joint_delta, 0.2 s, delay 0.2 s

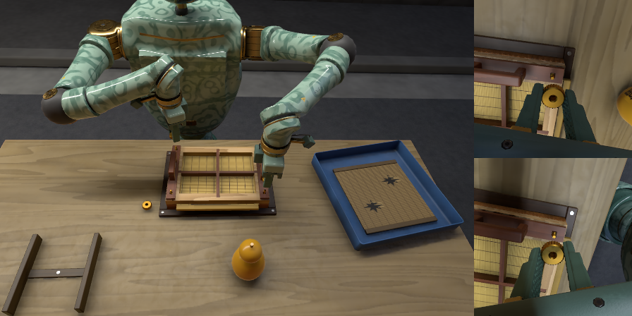R joints 93 15 -71 115 146 -139 -141, 362 -22 132, 0 0 -100, -92 -40 0, 26. L joints 126 39 -118 90 142 -97 157, 529 237 133, 0 -1 -100, 99 -10 0, 25. Torso joints 321. Base. Camera 1026 94 800, -65 7 -76, 5 100 5

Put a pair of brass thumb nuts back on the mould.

R468502494511466502499486 L478505499509471525495487 B500500500
